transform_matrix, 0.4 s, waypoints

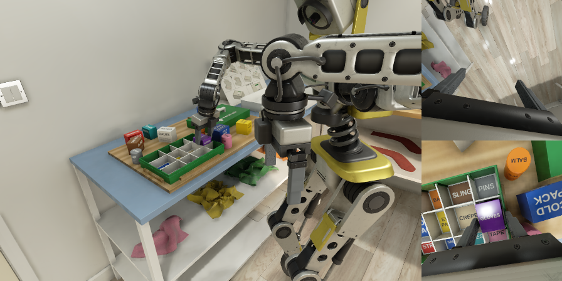R 422 -225 70, 16 -18 -97, -76 -65 0, 58. L 305 343 247, 0 0 -100, 0 100 0, 110. Base. Camera 447 716 519, -5 -90 -44, -99 10 -9
right matrix: 0.626 -0.763 0.158 0.422 -0.741 -0.646 -0.185 -0.225 0.243 -0.002 -0.970 0.070; gripper: 0.058
left matrix: -1.000 -0.001 0.000 0.305 -0.001 1.000 0.000 0.343 0.000 0.000 -1.000 0.247; gripper: 0.110
base: 0.000 0.000 0.000

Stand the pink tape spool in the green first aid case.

right matrix: 0.629 -0.763 0.151 0.418 -0.741 -0.647 -0.180 -0.225 0.235 0.002 -0.972 0.104
